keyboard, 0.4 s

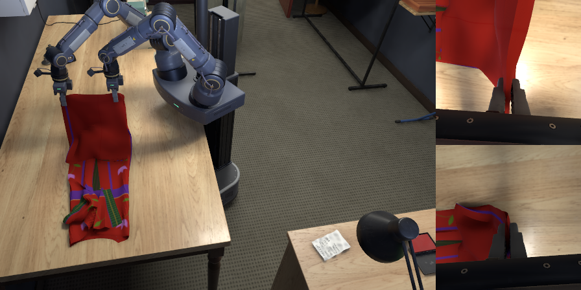R -663 976 1214, -11 99 -9, -19 7 98, 4. L -439 976 1257, -3 100 -7, -19 7 98, 8. Base. Camera 1980, 3 71 70, 100 -4 0

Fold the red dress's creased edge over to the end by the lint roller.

R> d7 r18 s37 k1 j1 L> d8 r17 s37 x3
